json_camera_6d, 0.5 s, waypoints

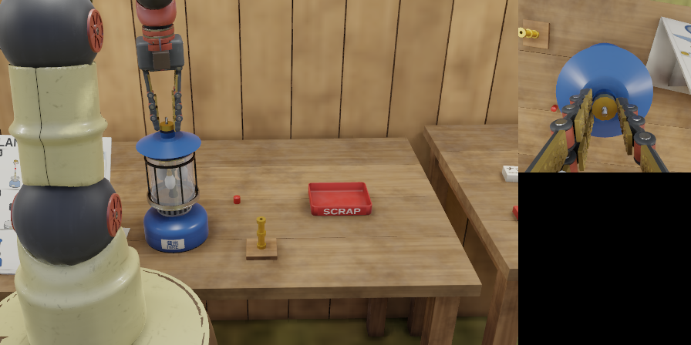R -199 -113 1311, 1 88 48, -98 10 -16, 28. Base. Camera 825, -1 -88 -48
{"arm": {"position": [-0.199, -0.113, 1.311], "rotation": [0.189, 0.470, -0.862, -0.982, 0.100, -0.161], "gripper": 0.028}, "base": [0.000, 0.000, 0.000]}

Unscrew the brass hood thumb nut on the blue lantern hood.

{"arm": {"position": [-0.198, -0.114, 1.311], "rotation": [0.642, 0.360, -0.677, -0.767, 0.314, -0.560], "gripper": 0.019}, "base": [0.000, 0.000, 0.000]}
